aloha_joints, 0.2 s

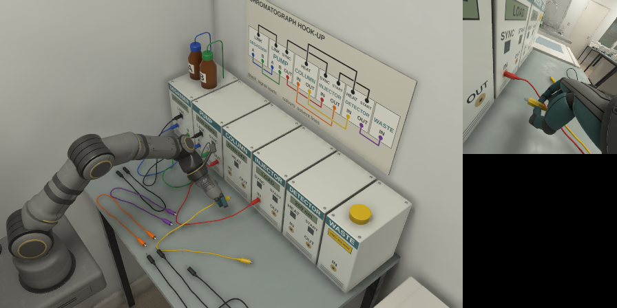R joints 15 40 21 89 114 -63 -30, 575 -109 61, 38 -8 -92, -23 -97 -1, 1, tips 15 29 90, 15 49 91, 6 38 53. Torso joints 537. Base. Camera 21 -898 1163, 43 59 -68, 80 -61 -1
[0.256, 0.705, 0.375, 1.550, 1.991, -1.094, -0.524, 0.02, 0.015, 0.029, 0.090, 0.015, 0.049, 0.091, 0.006, 0.038, 0.053, 0.537, 0.000, 0.000, 0.000]

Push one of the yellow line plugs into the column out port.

[0.230, 0.781, 0.371, 1.465, 1.901, -0.998, -0.569, 0.00, 0.016, 0.037, 0.086, 0.017, 0.040, 0.087, 0.006, 0.038, 0.053, 0.537, 0.000, 0.000, 0.000]
